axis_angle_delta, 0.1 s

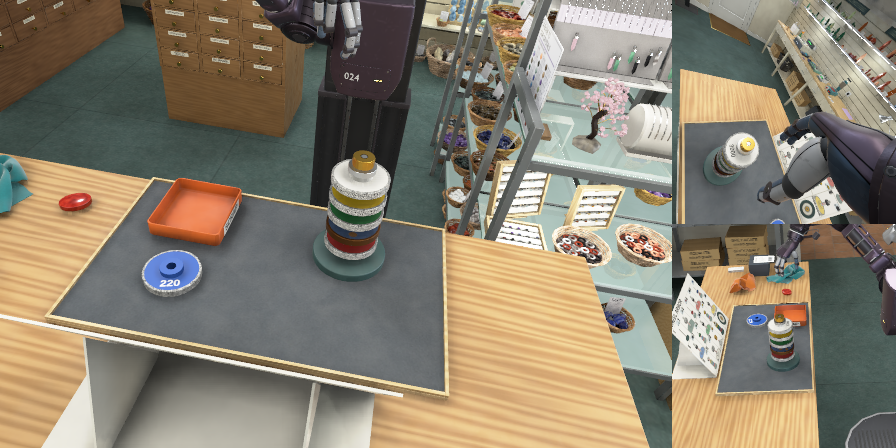R 486 -41 398, -1 1 -100, 78 63 0, 65, tips 13 0 105, 20 76 106, 5 79 105, -8 34 55, -18 32 50. Base. Camera 1192 36 661, -75 -4 -66, -14 99 10

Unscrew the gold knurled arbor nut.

position: 3.0 3.4 -0.4; rotation: -0.07 -0.13 0.99 3.0; gripper: 5.1; thumb: 0.0 0.6 0.0; index: 0.0 -0.4 0.0; middle: 0.0 -1.0 0.0; ring: 0.0 0.0 0.0; little: 0.0 0.0 0.0
base: 0.0 0.0 0.0
